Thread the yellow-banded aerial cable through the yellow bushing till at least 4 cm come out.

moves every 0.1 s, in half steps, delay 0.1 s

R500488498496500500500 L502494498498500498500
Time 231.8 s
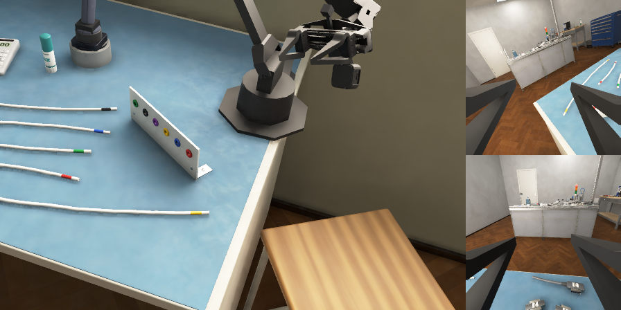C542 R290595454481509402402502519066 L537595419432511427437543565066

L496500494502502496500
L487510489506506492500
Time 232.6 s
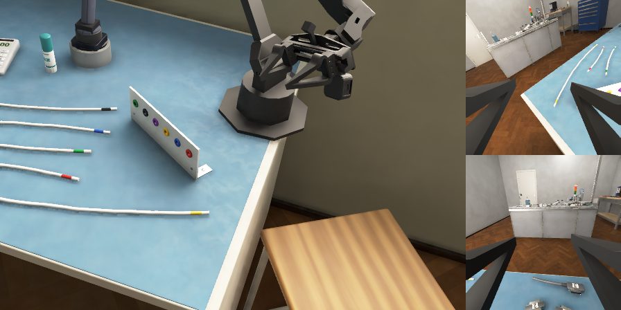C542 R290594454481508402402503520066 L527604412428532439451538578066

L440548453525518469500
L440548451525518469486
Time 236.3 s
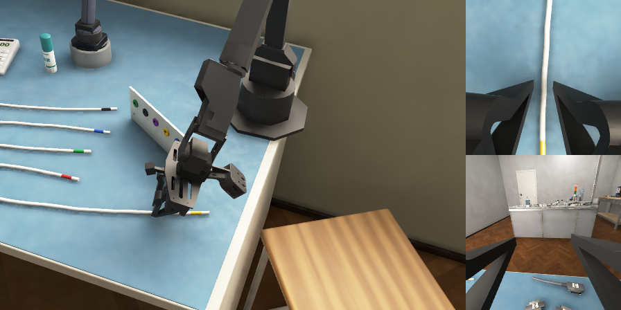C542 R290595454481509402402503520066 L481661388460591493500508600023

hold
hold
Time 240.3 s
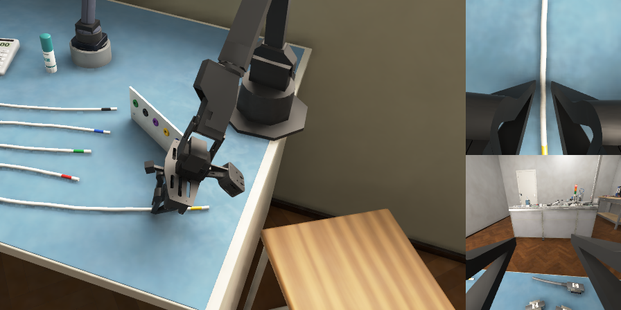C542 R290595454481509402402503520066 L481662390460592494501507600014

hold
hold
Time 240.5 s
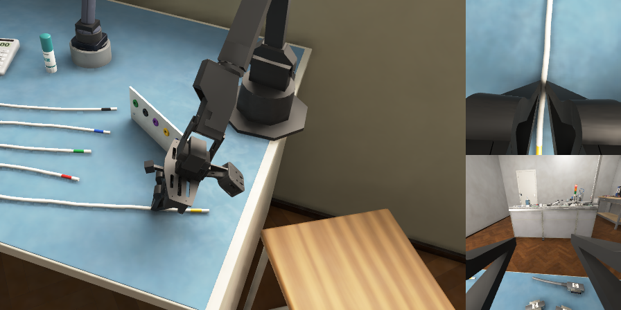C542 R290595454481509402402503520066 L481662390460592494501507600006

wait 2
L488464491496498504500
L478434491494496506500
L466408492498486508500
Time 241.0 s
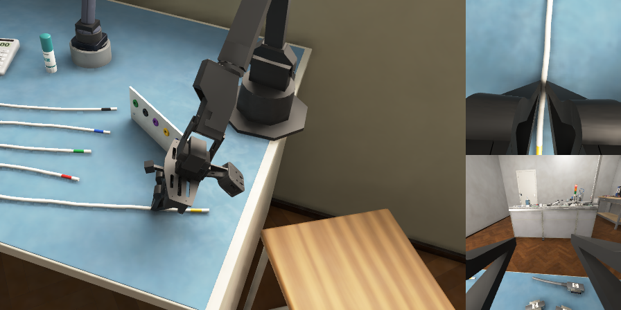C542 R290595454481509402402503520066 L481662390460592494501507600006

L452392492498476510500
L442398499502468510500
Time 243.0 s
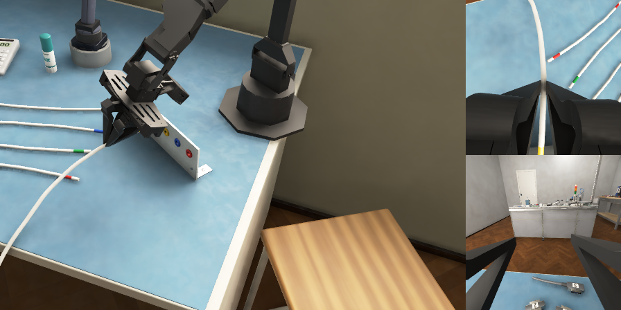C542 R290595454481509402402503520066 L457641410455588485439482577006

hold
hold
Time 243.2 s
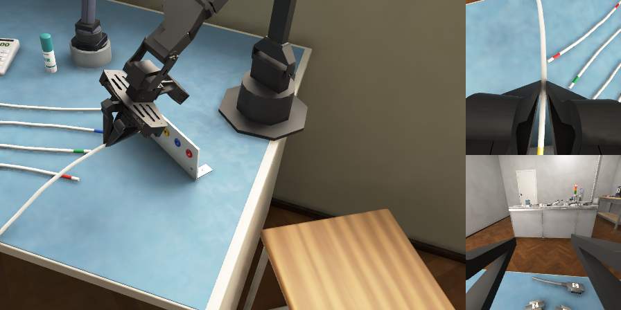C542 R290595454481509402402503520066 L457641410455588485439482577006

hold
hold
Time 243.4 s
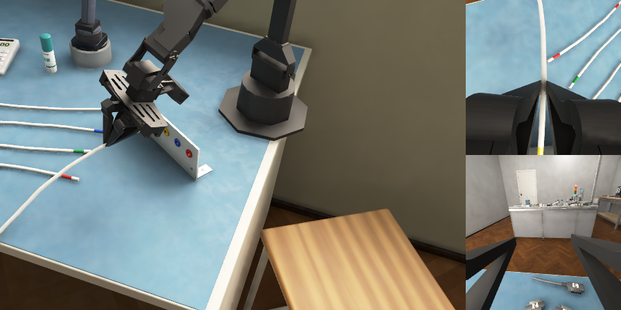C542 R290595454481509402402503520066 L457641410455588485439482577006

hold
hold
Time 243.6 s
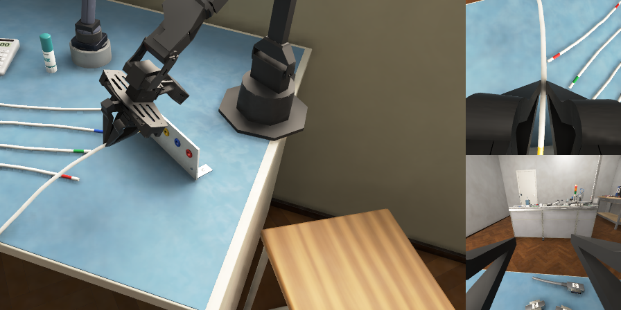C542 R290595454481509402402503520066 L457641410455588485439482577006

hold
hold
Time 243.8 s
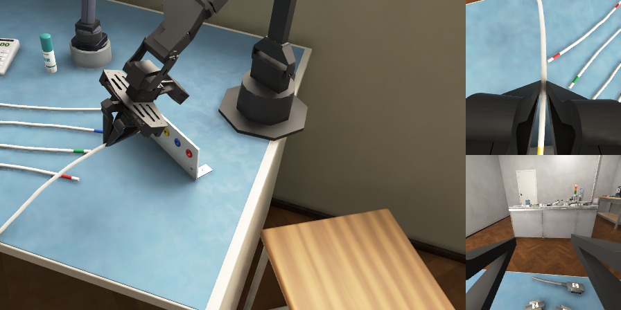C542 R290595454481509402402503520066 L457641410455588485439482577006

hold
L502498500498500500500
L510516502500500498500
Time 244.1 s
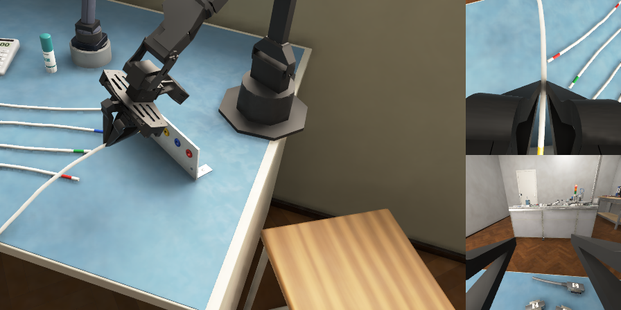C542 R290595454481509402402503520066 L457641410455588485439482577006

L516528503502500496500
L520534503504502496500
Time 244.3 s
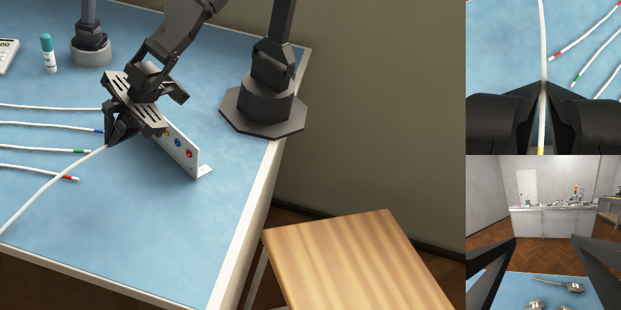C542 R290595454481509402402503520066 L458642410456589486439483578006

L518530503502500496500
L516522501502500498500
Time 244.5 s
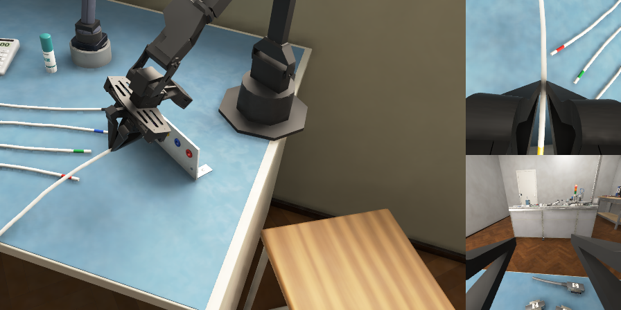C542 R290595454481509402402503520066 L459645411458590487440483578006

L510514500
L508508498500500500500
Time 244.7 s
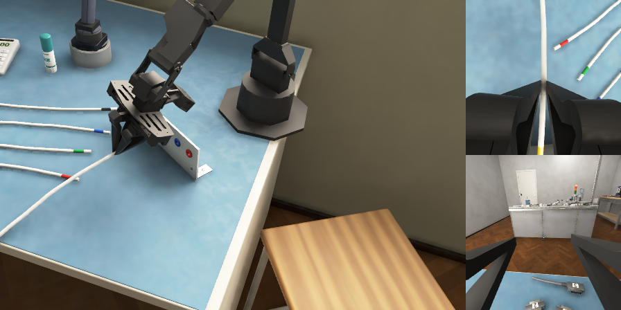C542 R290595454481509402402503520066 L461648412459590488440483578006

hold
hold
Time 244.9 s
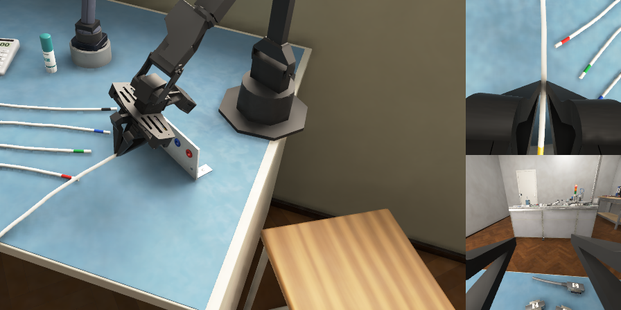C542 R290595454481509402402503520066 L461649412459591488440483578006

hold
hold
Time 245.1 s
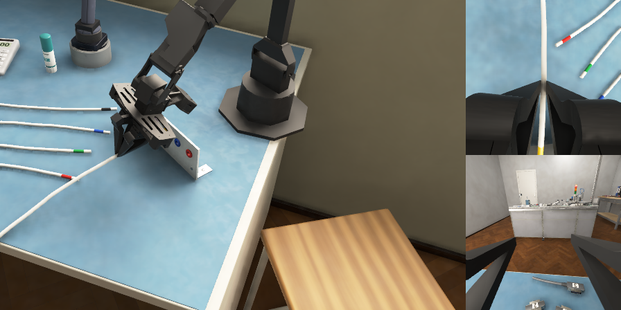C542 R290595454481509402402503520066 L461649412459591488440483578006

hold
hold
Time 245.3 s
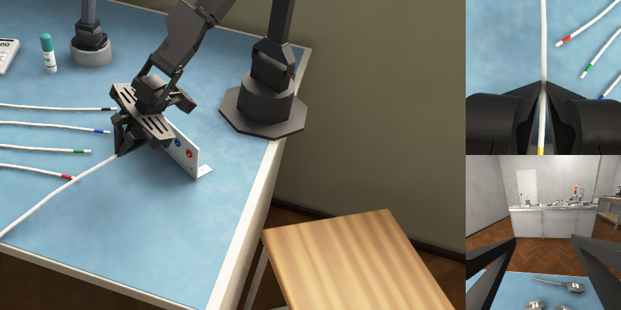C542 R290595454481509402402503520066 L461649412459591488440483578006

hold
L500488500
L500484506496498504500
L502482510496500504500
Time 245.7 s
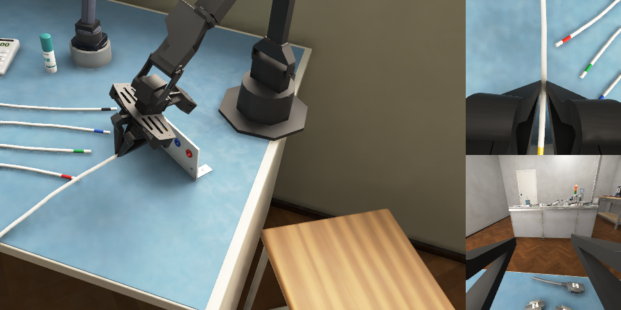C542 R290595454481509402402503520066 L461649412459591488440483578006

L505480512
L513482513496502502500
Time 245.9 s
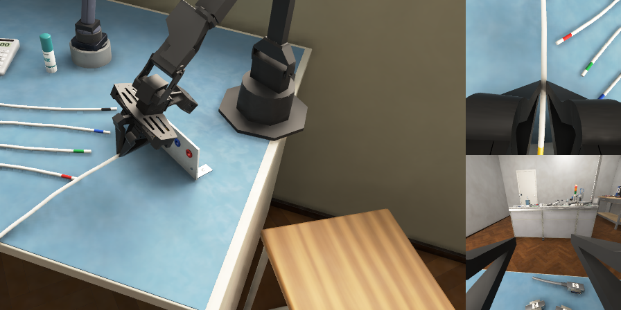C542 R290595454481509402402503520066 L462649412460591488439483577006

L521484517498502500500
L527488521
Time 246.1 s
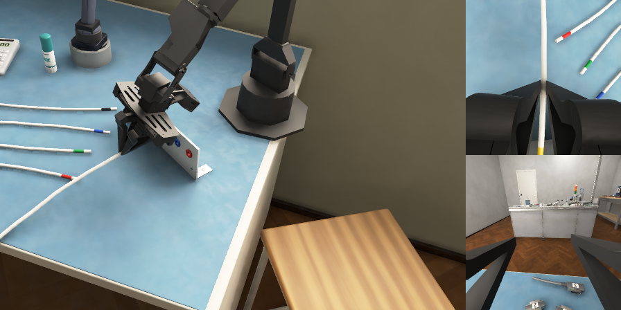C542 R290595454481509402402503520066 L463649414460591488439483577006

L531490523500500500500
L533490522502498500500
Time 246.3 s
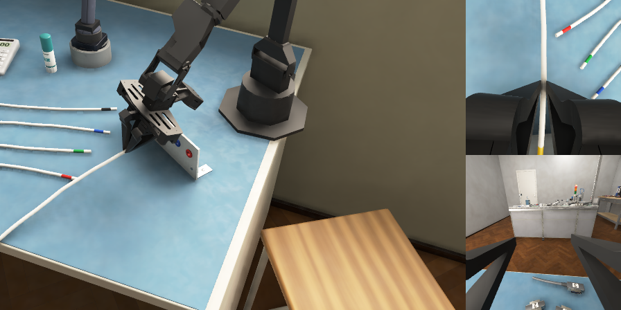C542 R290595454481509402402503520066 L465649416460591489440483578006

L535490524502498498500
L533488524502498498500
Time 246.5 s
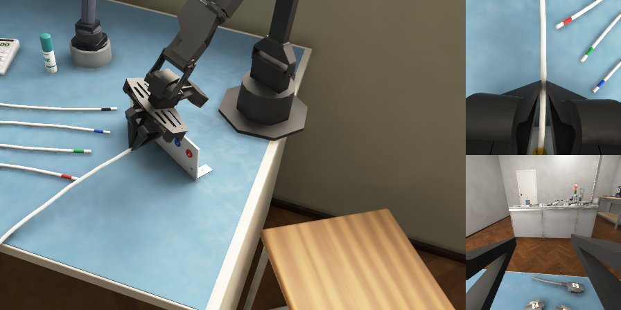C542 R290595454481509402402503520066 L468649418461592490439483578006

L531488523502498498500
L525486517
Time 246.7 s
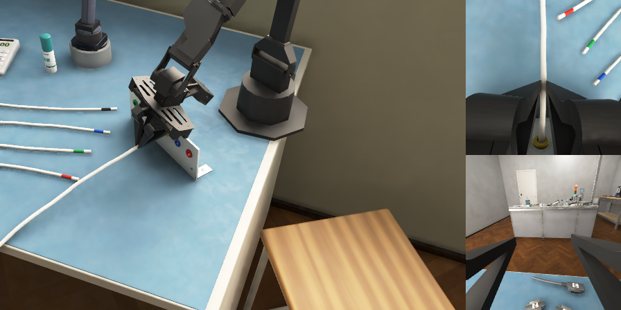C542 R290595454481509402402503520066 L471649420463592491439483577006

L521488511
hold
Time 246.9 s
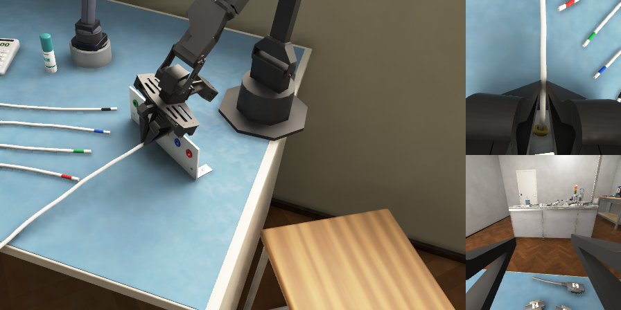C542 R290595454481509402402503520066 L472649422463593492439482577006

hold
L502488498498498502500
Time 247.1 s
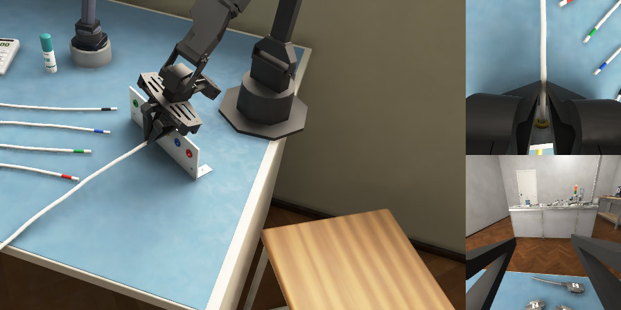C542 R290595454481509402402503520066 L474649423464593492439482577006

hold
hold
hold
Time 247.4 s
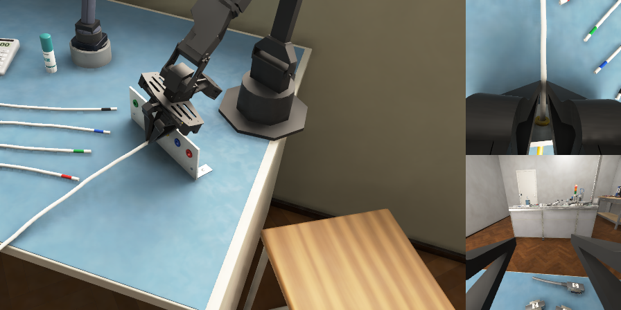C542 R290595454481509402402503520066 L474649423464593493439482577006

L498488494498498504520
hold
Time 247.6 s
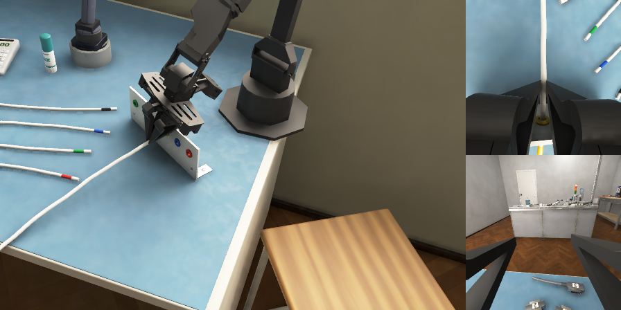C542 R290595454481509402402503520066 L475649423464593493439482577006

hold
hold
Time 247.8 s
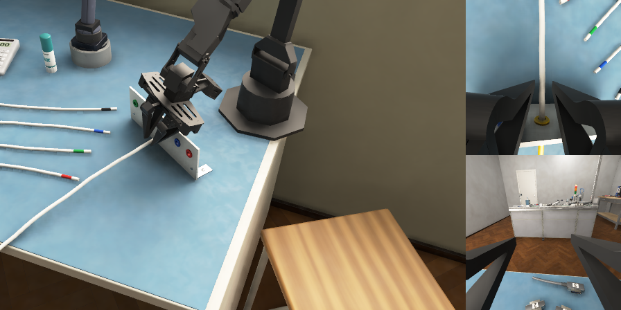C542 R290595454481509402402503520066 L474649423464593493438482577025

L498484494
L491470488494500506500
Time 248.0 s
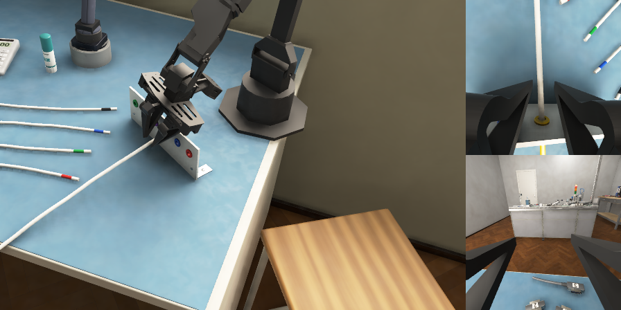C542 R290595454481509402402503520066 L474649423464593493438482577026

L485450483490500508540
L481422477487500513500
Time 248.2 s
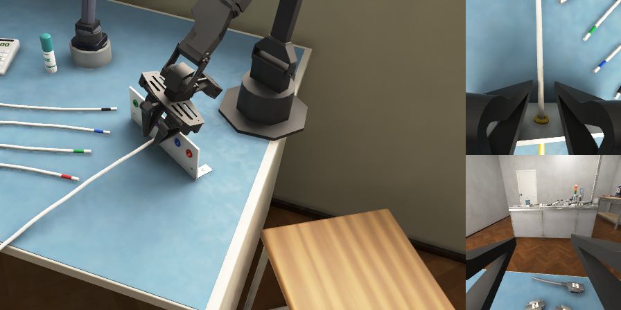C542 R290595454481509402402503520066 L475649424464593493439482577026

L479398477485498515500
L485384481485498517500
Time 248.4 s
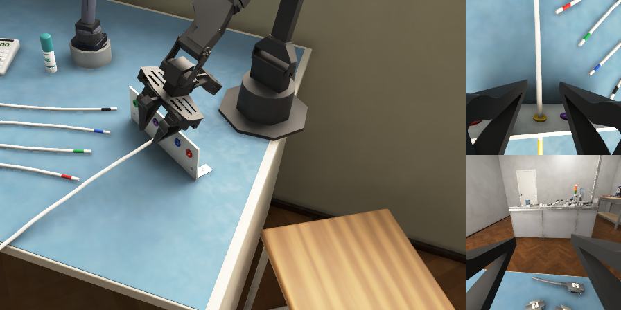C542 R290595454481509402402503520066 L473644422462592491439482577043

L491380486487498515500
L496388490487500515500
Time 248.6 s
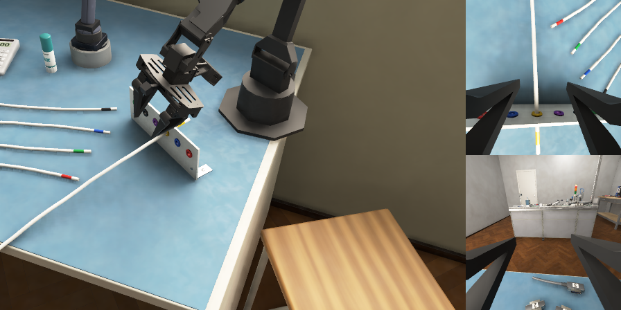C542 R290595454481509402402503520066 L473636422459590488439483578061

L498402490489498513500
L498428492
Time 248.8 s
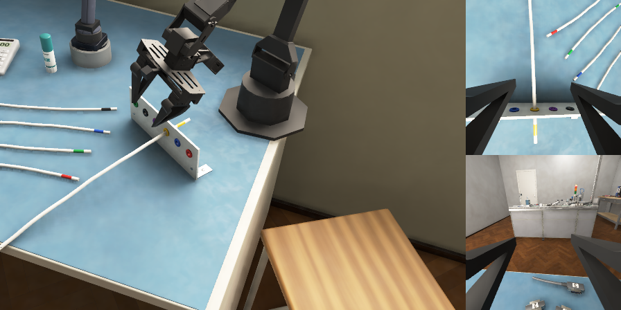C542 R290595454481509402402503520066 L472629422456589486440483578066

hold
hold
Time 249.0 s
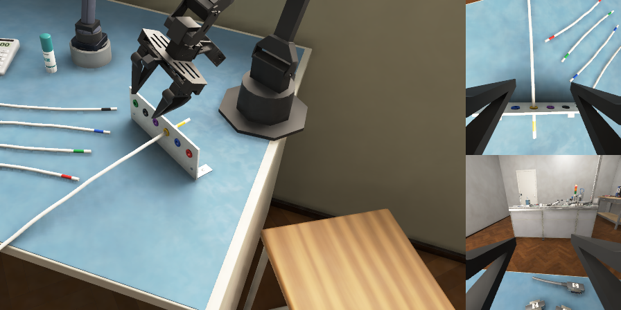C542 R290595454481509402402503520066 L473625422455588485440483578066

hold
hold
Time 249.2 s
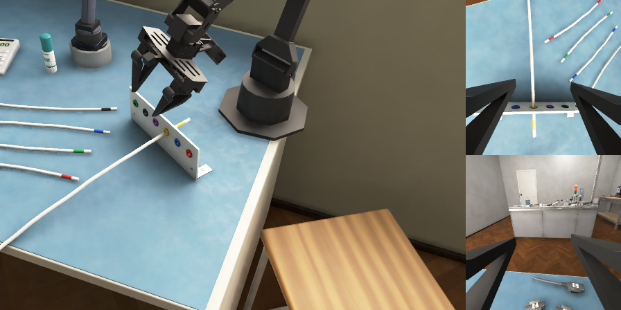C542 R290595454481509402402503520066 L473625422455588485440483578066

hold
hold
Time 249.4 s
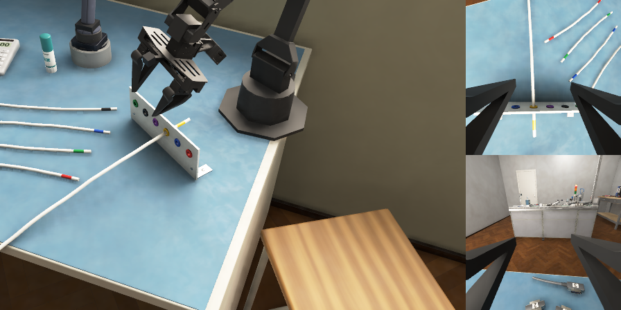C542 R290595454481509402402503520066 L473625422455588485440483578066

hold
hold
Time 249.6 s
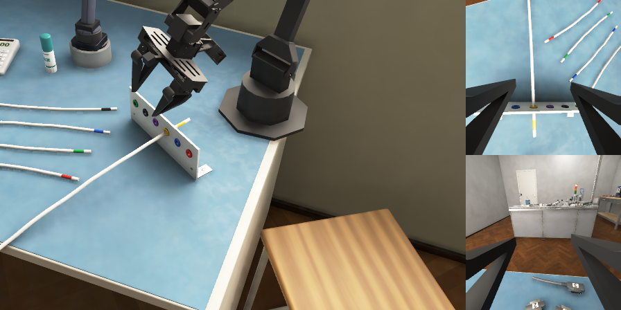C542 R290595454481509402402503520066 L473625422455588485440483578066

hold
hold
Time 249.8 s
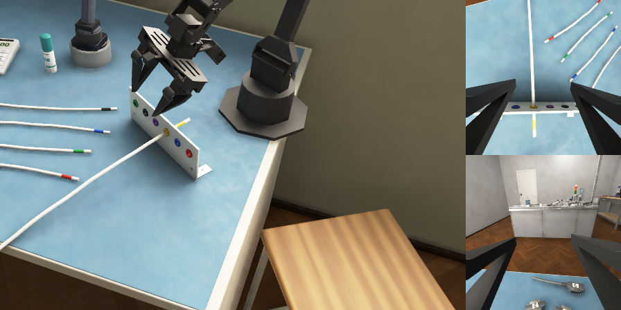C542 R290595454481509402402503520066 L473625422455588485440483578066

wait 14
L496478492
hold
hold
hold
hold
hold
hold
L496478492
done
